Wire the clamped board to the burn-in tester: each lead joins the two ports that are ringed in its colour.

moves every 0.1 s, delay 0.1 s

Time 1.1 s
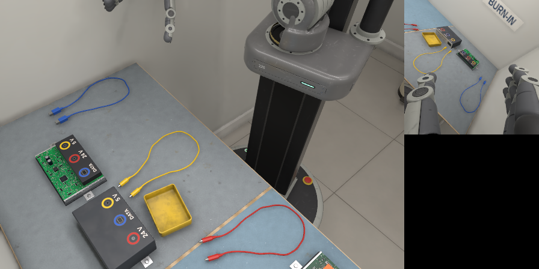C550 R459636469455552427413457524152t500408676i530590678m500590678r470590678e529521474

hold
Ri500503499r500503499
Ri500513494r500513494
Ri500520490r500520490
Ri500527483r500527483
Ri500521485r500521485
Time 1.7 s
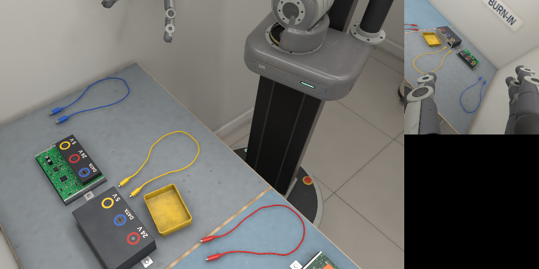C550 R459636469455552427413457524152t500408676i530606671m500590678r470606671e529521474

Ri500513490r500513490
Ri500507494r500507494
hold
Rt500501500m500499500
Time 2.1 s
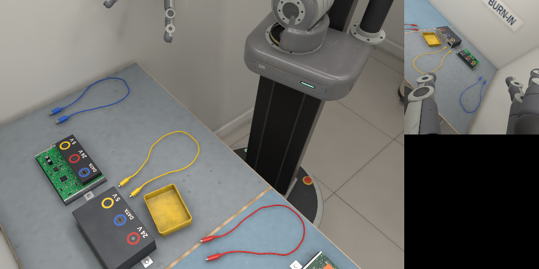C550 R459636469455552427413457524152t500407676i530624657m500590678r470624657e529521473

R498501499t500509500m500491500
R496503499t500512500m500488500
R492505498501500500500t500511499m500489499
R487507496502499500500t500509499m500490499
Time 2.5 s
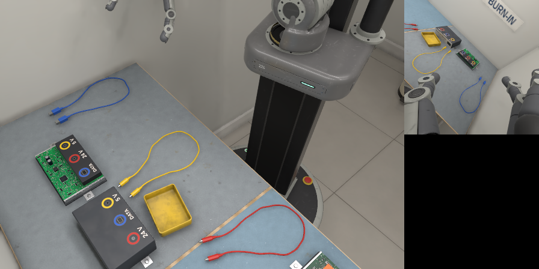C550 R457637468455552428413457524139t500417676i530625657m500579679r470625657e528522474

R483510495505497501500t500507500m500489500
R479512494507496502500t500507500m500488500
R475513493511495502500t500507500m500488500
R472514493514494502500t500507500m500488500
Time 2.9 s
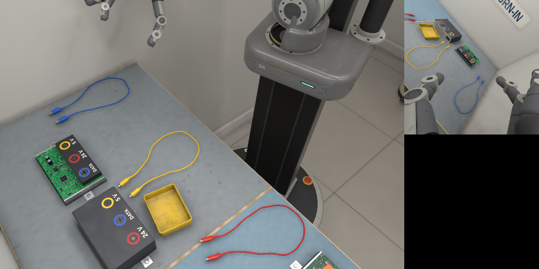C550 R449642466457557430413454516116t500426676i530625657m500565678r470625657e523524474

R470513493517492503500t500508500m500488500
R469513493520489503500t500508499m500488500
R468512493521488503500t500509499m500488496
R468512492522488503500t500509500m500488491
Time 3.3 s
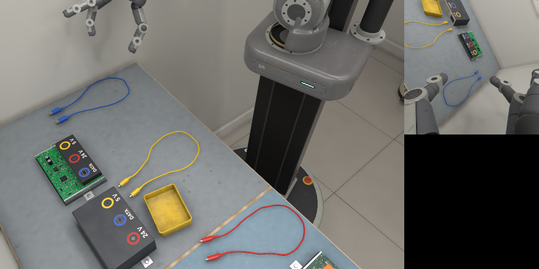C550 R436648463464572441414450490092t500435676i530625657m500551678r470625657e518525468

R468512491521487503500t500510500m500487484
R469513491521486503500t500510500m500488486
R469514490520485503500t500510500m500489492
R469513489519485503500t500511493m500497497
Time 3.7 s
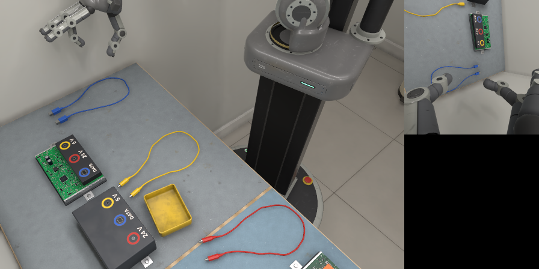C550 R422654459472587459422454457064t500446676i530625657m500533661r470625657e511528461

R471515488519484503500t500512489m500496500
R473517486518483504500t500512485m500497500
R475520485516482504500t500513488
R477522486515481504500t500510492
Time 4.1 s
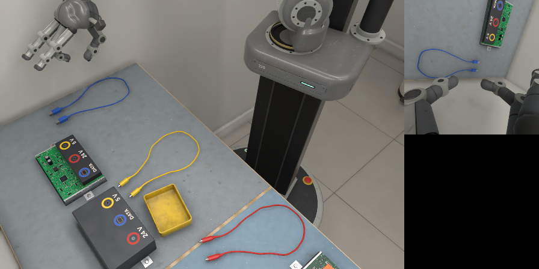C550 R408663453476594478442468425041t500464661i530625657m500528660r470625657e499535450

R478523487514480505500t500505498
R479524487512480506500t500500503i500496503m500489495r500496503
R481526488510479507500t500494503i500500501m500500499r500500501
R483528490509479508500t500503499m500501500
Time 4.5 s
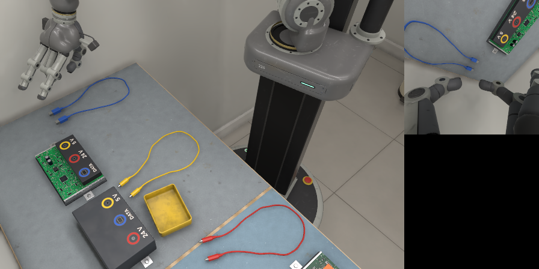C550 R399674447473596487471480406032t500467660i530622659m500522658r470622659e491543446

R484529493507479510500t500504498m500505503
R486530494505479512500t500504498i500501499m500503501r500501499
R488530497503480513500
R490527499502482513500m500501500
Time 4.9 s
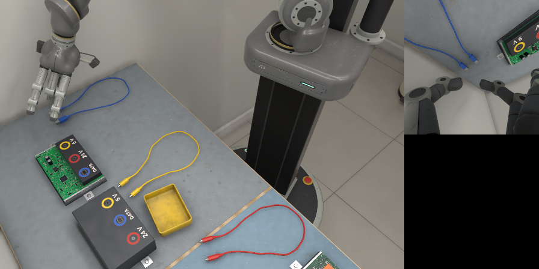C550 R392687444462591485505486401034t500470658i530624657m500527660r470624657e485551455

R492523501501485512500
R494519501500488511500
R495514501500491509500
R497509502500493507500
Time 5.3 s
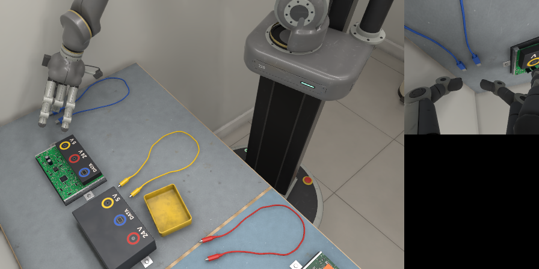C550 R388695444452585479526491404034t500470658i530624657m500527660r470624657e482560473

R499505501499496504500
hold
R500500500
hold
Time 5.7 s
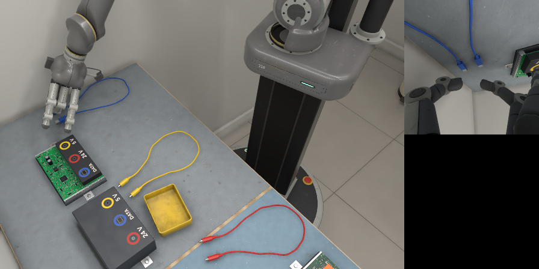C550 R388697444450583476530491405034t500470658i530624657m500527660r470624657e482563479

hold
hold
hold
R497505504t500501500m500499500
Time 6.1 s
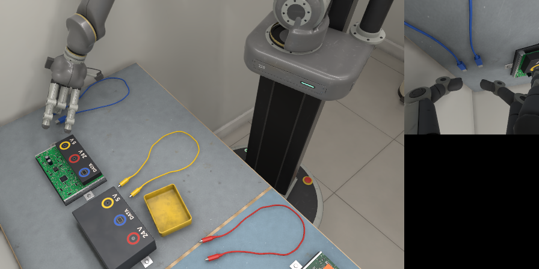C550 R388697444450583476530491405034t500470658i530624657m500527660r470624657e482563479

R494510508t500503499i500498502m500495498r500498502
R492514510t500501500i500501500m500499500r500501500
R492515510t500504498i500497503m500494498r500497503
R495516507t500501500i500501499m500501501r500501499
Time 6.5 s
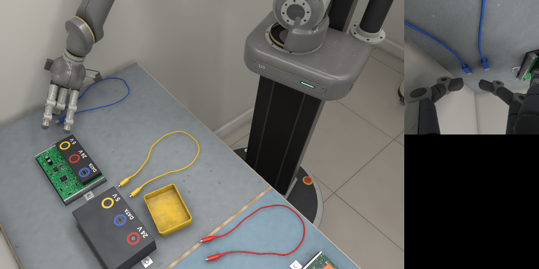C550 R385702447450583476530491405029t500472657i530624658m500524659r470624658e480569481

R496515506501501500500
R497515505500500500500t500498501
R497513504t500497501
R498515504
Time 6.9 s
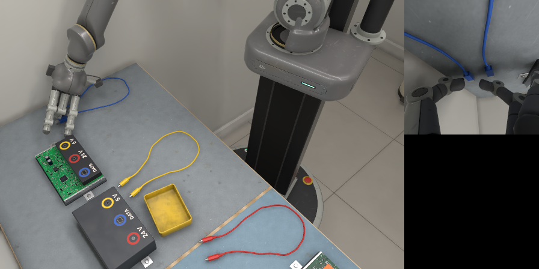C550 R384706448449583478528492404027t500475658i530624657m500525660r470625657e478572480

R498517504t500495501
hold
R497515503t500493501
R497515503
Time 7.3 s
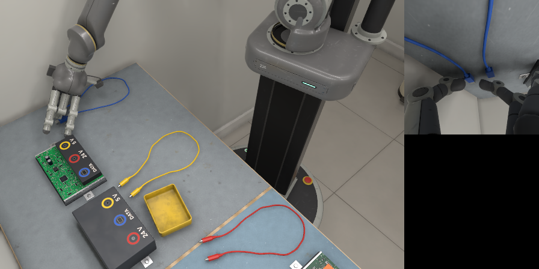C550 R385707448450584478527490404027t500476657i530625656m500525660r470625656e478573481

Rt500492501
Rt500491501
hold
Rt500490501i500500501
Rt500490502
Rt500489502
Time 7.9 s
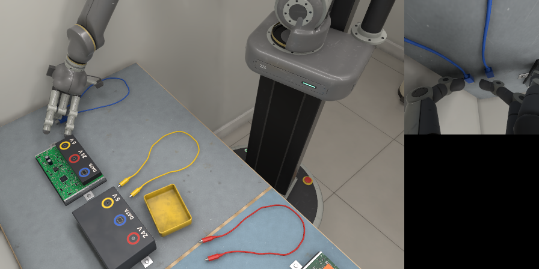C550 R385707448451584477527489404028t500474657i530624658m500525660r470625656e478573481

Ri500499501
Rt500489502i500498502
hold
Rt500489501i500499501m500501500
R498507503502499501500t500487500m500504500
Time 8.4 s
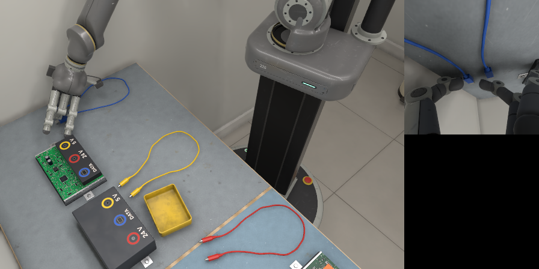C550 R385707448451584476527489404031t500471659i530623659m500525660r470625656e478573481

R501496500501502500500t500487500
R501490499501507501500i500501499
R498489499502512501500t500492499i500503497
R497494500502513500500t500498499i500504496
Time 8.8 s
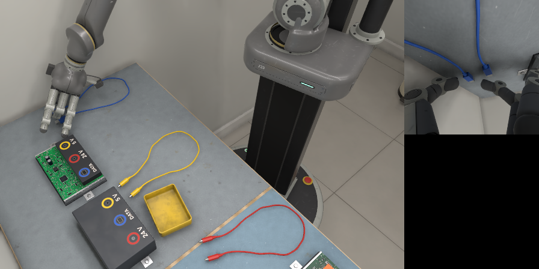C550 R385705448450584480519488403045t500461659i530621660m500529660r470625656e479570478

R496501501502513499500t500506499
R496506502501510499500t500508500
R498508501t500508500
R501510501
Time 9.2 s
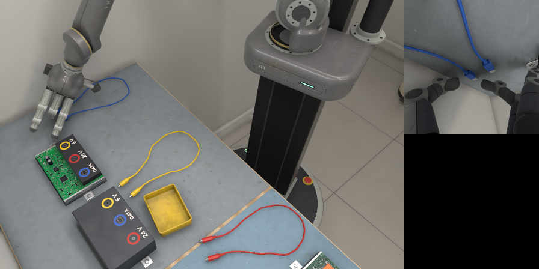C550 R383706448449585490502490401040t500466658i530621660m500529660r470625656e476567465

R500510500
R500508499
R500506499
R500505500i500503498
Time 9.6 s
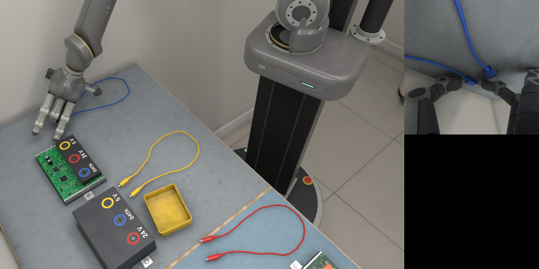C550 R383709448449585490503490401037t500469657i530622660m500529660r470625656e475570466

Ri500503497
hold
Rt500499502i500503497
Ri500502498m500499500
